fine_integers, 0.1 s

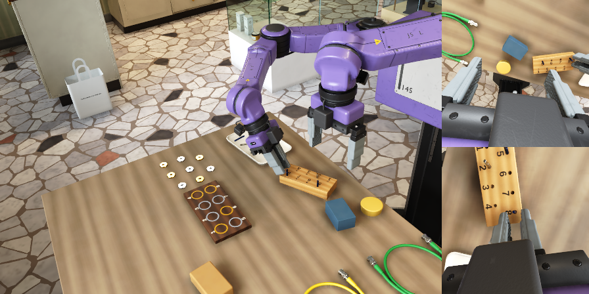R 533 -137 49, -18 47 -87, 94 34 0, 18. L 568 68 236, 0 0 -100, 0 -100 0, 94. Camera 1116 541 778, -41 -70 -59, -81 57 -10
53332,-13700,4870,-15356,-21964,-4079,1822,56779,6825,23594,-31409,-1,0,9400

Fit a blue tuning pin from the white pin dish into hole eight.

51684,-15490,9414,-15827,-22621,-3438,3245,56743,6848,23621,-31412,-2,-5,9400
